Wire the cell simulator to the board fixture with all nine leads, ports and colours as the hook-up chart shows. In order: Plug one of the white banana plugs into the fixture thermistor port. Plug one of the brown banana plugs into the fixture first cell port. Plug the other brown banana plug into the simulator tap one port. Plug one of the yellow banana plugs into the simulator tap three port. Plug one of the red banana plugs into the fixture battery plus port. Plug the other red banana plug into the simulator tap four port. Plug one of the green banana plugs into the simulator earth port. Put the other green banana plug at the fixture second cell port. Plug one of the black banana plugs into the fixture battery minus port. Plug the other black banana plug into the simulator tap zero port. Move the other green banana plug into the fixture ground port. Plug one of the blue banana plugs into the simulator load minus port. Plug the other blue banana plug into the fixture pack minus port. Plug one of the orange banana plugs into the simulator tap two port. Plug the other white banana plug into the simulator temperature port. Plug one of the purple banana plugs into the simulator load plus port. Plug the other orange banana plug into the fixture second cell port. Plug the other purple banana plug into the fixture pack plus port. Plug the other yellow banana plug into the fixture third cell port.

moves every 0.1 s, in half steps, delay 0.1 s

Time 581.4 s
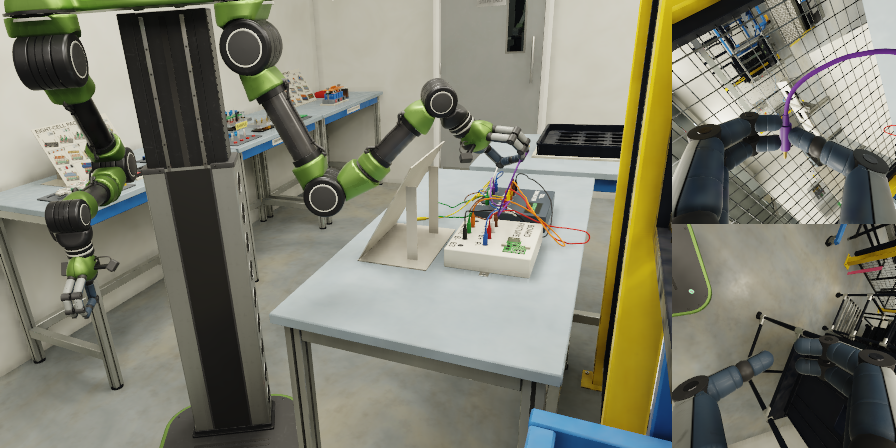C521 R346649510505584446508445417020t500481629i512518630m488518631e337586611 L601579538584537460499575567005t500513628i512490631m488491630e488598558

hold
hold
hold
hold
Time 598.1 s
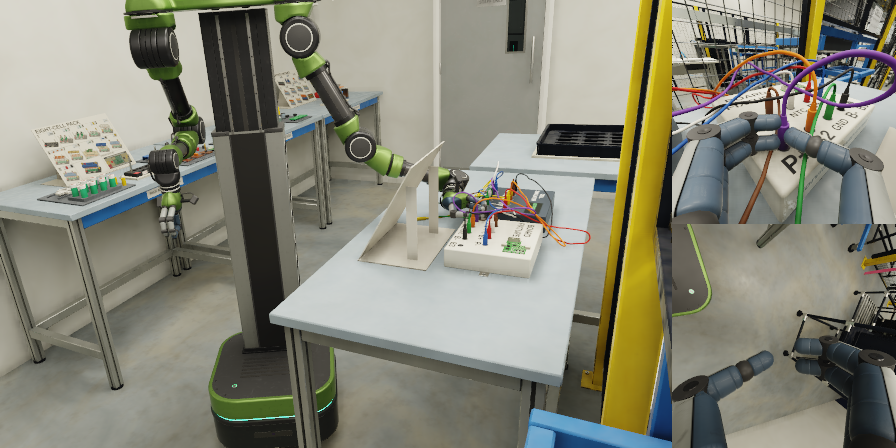C521 R363648625503584445504445416020t500481629i512518630m488518631e360586727 L595642615538511408407505462002t500509626i512489631m488490631e512596673

L496502499t500491494i500509493m500509493
Lt500502500i500500497m500500497
L497500501t500509503i500494499m500493499
L496498507t500511504i500493500m500492500
L493496515t500511504i500493501m500492501
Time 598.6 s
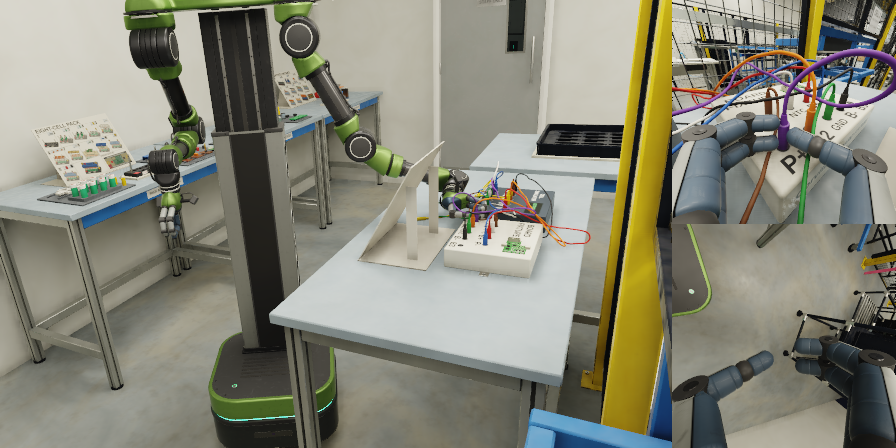C521 R363648625503584445503445416020t500481629i512518630m488518631e360586727 L594642615538511408407505463010t500513628i512486630m488487630e512596673

L488490528t500505501i500497500m500494501
L486482542t500501500i500499500
L491470552499496502500m500498500
L498458554499494502500m500501500
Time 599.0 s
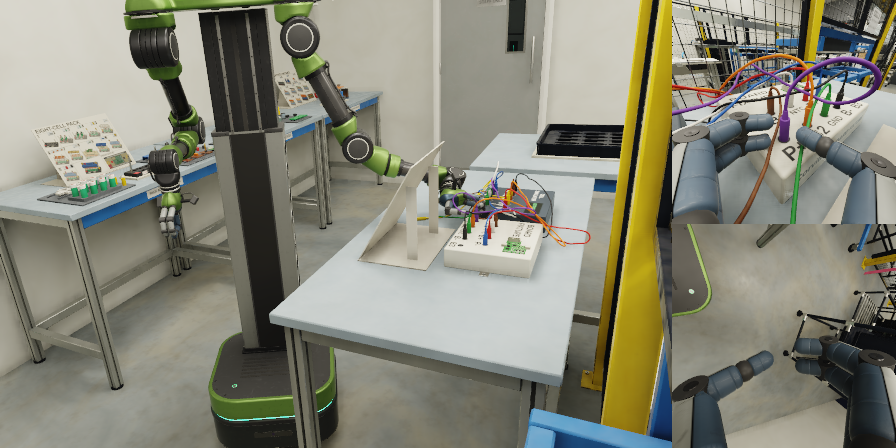C521 R363648625502584445504445416020t500481629i512518630m488518631e360586727 L593640620538511408407505462023t500520630i512482630m488480631e510597674

L505436553500488506500t500499500m500502500
L509416549502482513500
L504410550506476525500
L497420552512474538500m500501500
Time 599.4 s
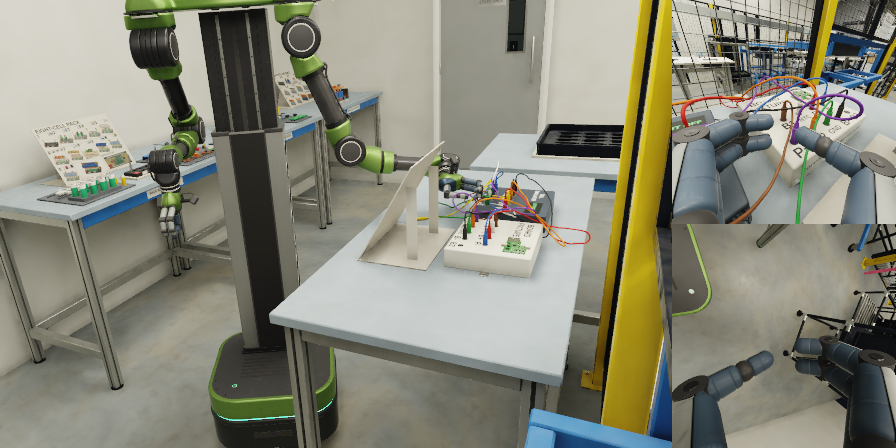C521 R363648625502584445504445416020t500481629i512518630m488518631e360586727 L594629629545515412411501455021t500519630i512482630m488481631e503600677

L490448554519472551500
L488474555522472558500
L486494554525470563500
L485502556527470564500
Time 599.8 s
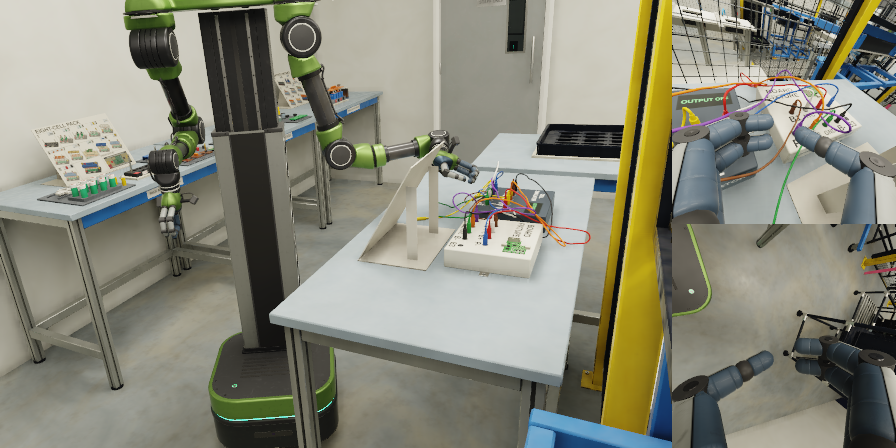C521 R363649625503584445504445416020t500481629i512518630m488518631e359586727 L593621639550539423422481440020t500519630i512482630m488482631e494602677

L483500557529468563500
L478498560532468562500
L470496557535466558500
L463500553538464557500
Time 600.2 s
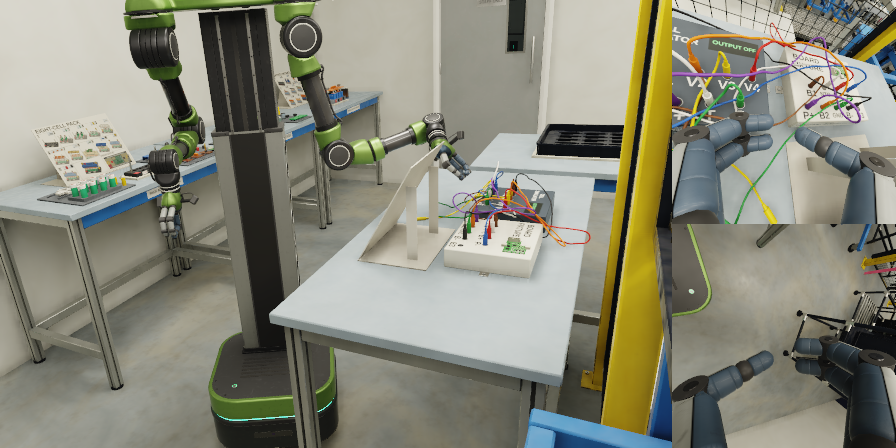C521 R363648625503584445504445416020t500481629i512518630m488518631e360586727 L590622649543569442445468423020t500519630i512482630m488482631e492603678

L454514543540462556500
L447530533541462554500
L439550524541464552500
L434564520542464550500
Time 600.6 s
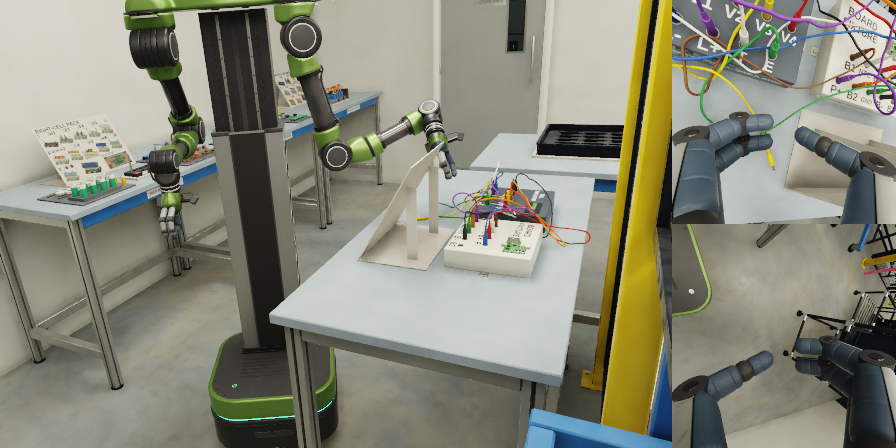C521 R363648625503584445504445416020t500481629i512518630m488518631e360586727 L582626657526591469474475407020t500519630i512482630m488482631e491603677

L429572516543466548500
L430572514542468544500
L442566510533474532500
L458556507525482521500
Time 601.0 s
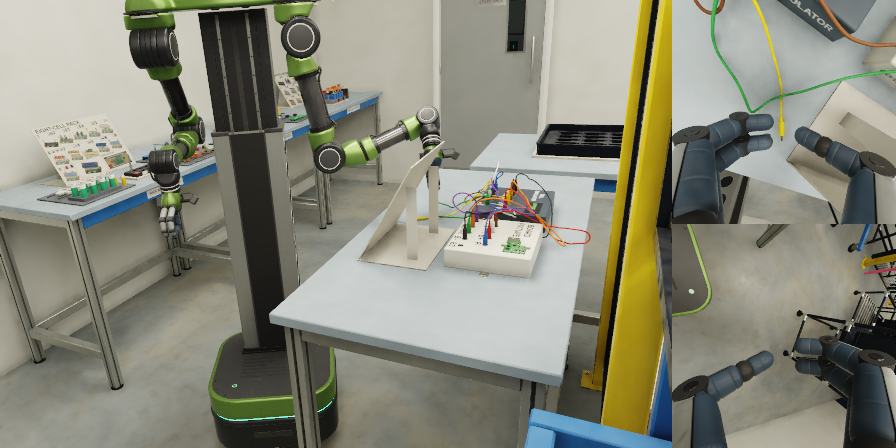C521 R363648625503584445504445416020t500481629i512518630m488518631e360586727 L569639661502600496498496400020t500519630i512482630m488482631e486604675

L475540504513490511500
L489526502
hold
hold
